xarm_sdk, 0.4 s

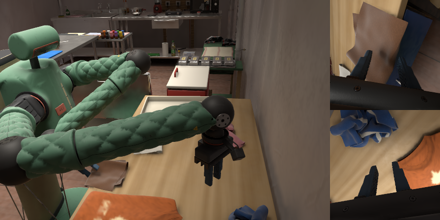R 858 -568 222, 0 0 -100, -65 -76 0, 28. L 381 -316 19, 72 -6 -69, -69 7 -72, 50. Base. Camera 799 -1165 746, -10 88 -46, 99 9 -4
right.set_servo_cartesian([857.5, -567.8, 222.2, -180.0, 0.0, -40.6])
right.set_gripper_position(219)
left.set_servo_cartesian([380.7, -315.9, 18.9, -133.5, 0.2, -95.3])
left.set_gripper_position(383)
base.move(0.0, 0.0, 0.0)

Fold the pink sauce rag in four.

right.set_servo_cartesian([857.6, -567.8, 222.1, -180.0, 0.0, -40.6])
left.set_servo_cartesian([379.4, -316.2, 28.1, -145.5, -0.2, -94.5])
left.set_gripper_position(585)
